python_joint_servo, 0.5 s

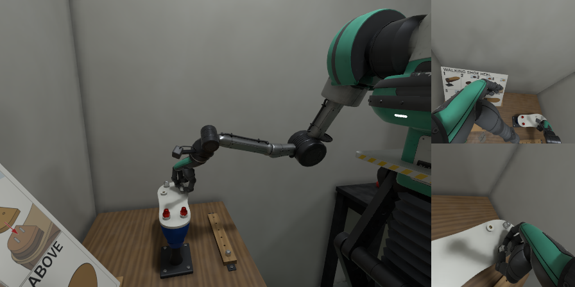R joints 6 19 0 97 -11 -82 57, 467 -385 169, 0 2 -100, 57 -82 -1, 4, tips 18 33 106, 19 60 108, 7 44 65, -9 41 58, -21 41 52. L joints 71 18 -25 100 57 -106 85, 498 30 646, -4 -73 -68, -93 -23 29, 96, tips 15 12 123, 21 -106 124, 4 -106 125, -13 -107 122, -28 -104 102. Torso joints 428. Base. Camera 514 262 494, -23 -94 -24, -97 23 2
right.servo_j([0.107, 0.332, -0.008, 1.694, -0.190, -1.436, 1.000])
right.gripper.move(0.004)
right.move_thumb(0.018, 0.033, 0.106)
right.move_index(0.019, 0.060, 0.108)
right.move_middle(0.007, 0.044, 0.065)
right.move_ring(-0.009, 0.041, 0.058)
right.move_little(-0.021, 0.041, 0.052)
left.servo_j([1.233, 0.313, -0.437, 1.739, 0.990, -1.842, 1.490])
left.gripper.move(0.096)
left.move_thumb(0.015, 0.012, 0.123)
left.move_index(0.021, -0.106, 0.124)
left.move_middle(0.004, -0.106, 0.125)
left.move_ring(-0.013, -0.107, 0.122)
left.move_little(-0.028, -0.104, 0.102)
torso.move(0.428)
base.move(0.000, 0.000, 0.000)

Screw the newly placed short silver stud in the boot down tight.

right.servo_j([0.417, 0.145, -0.005, 1.321, -0.513, -1.861, 1.683])
right.gripper.move(0.000)
right.move_thumb(0.018, 0.037, 0.104)
right.move_index(0.019, 0.055, 0.106)
right.move_middle(0.007, 0.045, 0.063)
right.move_ring(-0.010, 0.042, 0.056)
right.move_little(-0.021, 0.041, 0.051)
left.servo_j([1.233, 0.314, -0.435, 1.741, 0.991, -1.843, 1.490])
